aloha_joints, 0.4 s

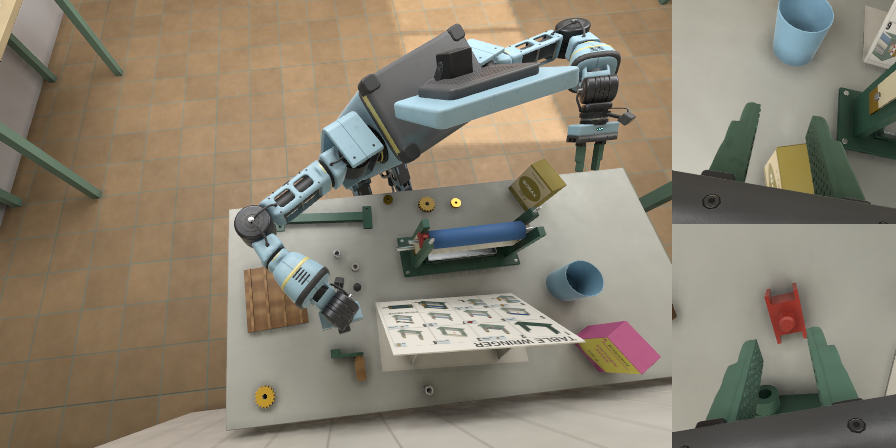R joints 107 92 -82 107 -90 89 36, 384 -533 939, 0 0 -100, 36 93 0, 35. L joints 136 81 -89 131 -93 58 25, 479 283 1126, 66 -38 -64, -50 -87 0, 36. Torso joints 417. Base. Camera 473 -591 1962, -31 21 -93, 59 81 -2
[2.372, 1.421, -1.548, 2.286, -1.621, 1.004, 0.441, 0.33, 1.860, 1.603, -1.423, 1.870, -1.570, 1.560, 0.634, 0.31, 0.417, 0.000, 0.000, 0.000]

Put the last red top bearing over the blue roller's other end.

[2.371, 1.422, -1.548, 2.286, -1.621, 1.004, 0.440, 0.33, 1.840, 1.617, -1.436, 1.908, -1.578, 1.528, 0.655, 0.31, 0.417, 0.000, 0.000, 0.000]
